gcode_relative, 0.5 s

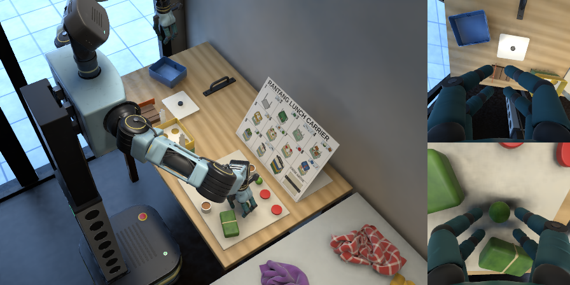R 382 -379 831, 2 -12 -99, 17 -98 12, 44, tips 19 -30 131, 19 30 131, -19 30 131, -19 -30 131. L 464 303 1146, 0 0 -100, 17 -99 0, 15, tips 19 15 131, 19 -15 131, -19 -15 131, -19 15 131. Base. Camera -182 -1055 2312, 34 53 -78, 84 -54 0

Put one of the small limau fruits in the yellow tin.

T1 G91 G1 X0.0 Y0.0 Z0.0 A0.0 B0.0 C0.0 S29.5
T1 M100 (thumb) 0.0 6.9 -1.1
T1 M100 (index) 0.0 -7.4 -1.0
T1 M100 (middle) 0.0 -8.4 -1.0
T1 M100 (ring) 0.0 8.4 -1.0
T2 G91 G1 X0.0 Y0.0 Z0.0 A0.0 B0.0 C0.0 S14.7
